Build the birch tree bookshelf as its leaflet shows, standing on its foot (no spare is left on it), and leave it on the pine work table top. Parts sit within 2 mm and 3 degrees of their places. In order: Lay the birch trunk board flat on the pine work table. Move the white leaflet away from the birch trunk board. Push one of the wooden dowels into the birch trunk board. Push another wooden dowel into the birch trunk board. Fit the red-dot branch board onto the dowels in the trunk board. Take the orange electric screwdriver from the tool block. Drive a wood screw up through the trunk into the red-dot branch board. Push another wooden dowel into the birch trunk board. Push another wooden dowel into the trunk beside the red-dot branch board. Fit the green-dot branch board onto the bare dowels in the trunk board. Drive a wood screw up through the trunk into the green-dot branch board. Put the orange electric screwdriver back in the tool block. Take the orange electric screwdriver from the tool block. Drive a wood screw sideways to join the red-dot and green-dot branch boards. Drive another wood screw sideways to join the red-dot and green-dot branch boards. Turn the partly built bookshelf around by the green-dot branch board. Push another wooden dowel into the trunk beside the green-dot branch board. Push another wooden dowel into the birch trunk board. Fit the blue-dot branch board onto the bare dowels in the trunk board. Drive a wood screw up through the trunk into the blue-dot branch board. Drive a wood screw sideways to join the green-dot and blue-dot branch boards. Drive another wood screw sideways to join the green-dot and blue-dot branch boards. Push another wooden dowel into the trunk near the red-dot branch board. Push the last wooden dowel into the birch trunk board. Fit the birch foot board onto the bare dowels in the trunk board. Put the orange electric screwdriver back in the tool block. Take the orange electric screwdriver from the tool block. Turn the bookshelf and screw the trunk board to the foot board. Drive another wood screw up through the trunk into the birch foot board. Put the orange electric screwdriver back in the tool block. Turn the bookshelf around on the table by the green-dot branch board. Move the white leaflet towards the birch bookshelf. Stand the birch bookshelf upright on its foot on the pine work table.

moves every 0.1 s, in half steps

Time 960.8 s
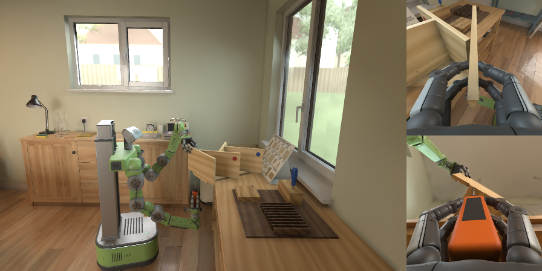C512 R489700655500400499500501400034t517474645i518525645m482526646r482476645e420732641 L482617666543553427414500450008t518510646i518486646m482487646r482510645e421653718

R498488500i502450466m503449471r503550469 L498514500
R498486500i502450466m503449470r503550468 L500514500
R498486500i502450466m503449471r503550469 L502514500
R498484502i502450466m503449471r503550469 L502514500
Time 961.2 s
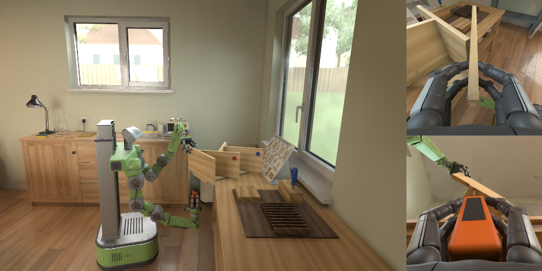C512 R489700655500400499500501400034t517474645i518525645m482526646r482476645e419732641 L481618666543552426413501450008t519510646i518486646m482487646r482510645e421654718

R500484502i502450467m503449471r503550469
Rt502537482i500451471m500448468e504480502 Lm500548462r500455463
hold
R498484500
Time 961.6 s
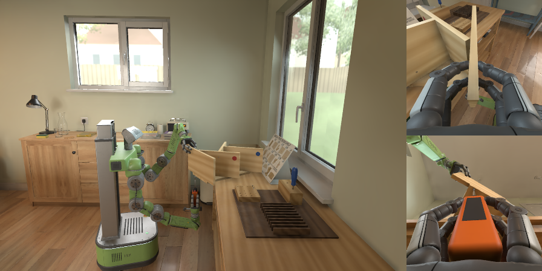C512 R489699655500400499500501400034t518475645i518525645m482526646r482476645e420731641 L481618666543552426413501450008t519510646i518486646m482486646r482510645e421654718

hold
hold
hold
hold
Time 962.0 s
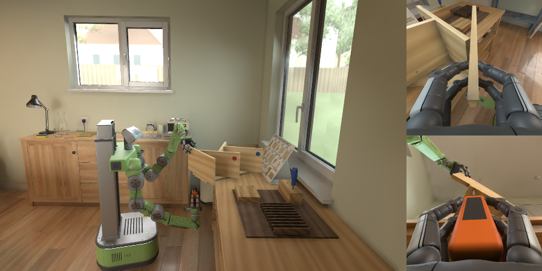C512 R489699655500400499499501400034t519475645i518525645m482526646r482476645e419731641 L481618666543552426413501450008t519510646i518486646m482486646r482510645e420654718

R498484500
R498478500
R500474500
R500470502
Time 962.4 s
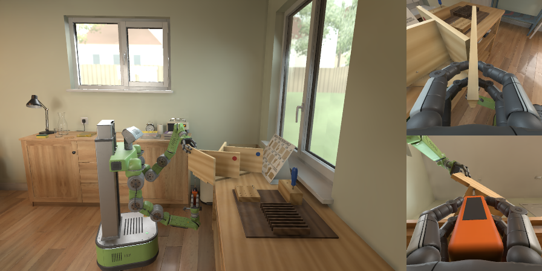C512 R489699655501400500499500400034t519475645i518525645m482526646r482476645e419730641 L481618666543552426413501450008t519510646i518486646m482486646r482510645e420654718

R498468502
R498466500
hold
R498466500
